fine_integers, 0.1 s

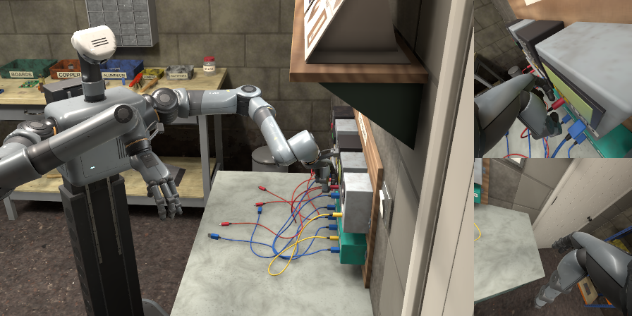R 502 -49 341, 0 0 -100, 100 0 0, 96, tips 17 -13 122, 29 106 123, 6 107 125, -18 107 121. L 578 514 193, 28 8 -96, 52 -85 8, 13, tips 17 -26 108, 26 -67 109, 6 -44 75, -13 -40 67. Base. Camera 1475 -568 1002, -70 55 -45, 63 78 -3
50245,-4924,34074,22213,22216,-4,9600,1685,-1271,12193,2906,10597,12349,560,10700,12461,-1797,10680,12108,57805,51410,19269,-29820,-8616,-4653,1275,1745,-2595,10771,2576,-6667,10898,560,-4373,7481,-1312,-4039,6669,0,0,0

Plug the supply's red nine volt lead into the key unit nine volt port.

50240,-4918,34076,22214,22215,-3,9600,1682,-1267,12195,2905,10593,12350,560,10697,12462,-1797,10676,12109,56977,50920,20245,-29817,-8614,-4646,1173,1746,-2695,10771,2576,-6567,10898,560,-4419,7460,-1322,-4049,6625,0,0,1
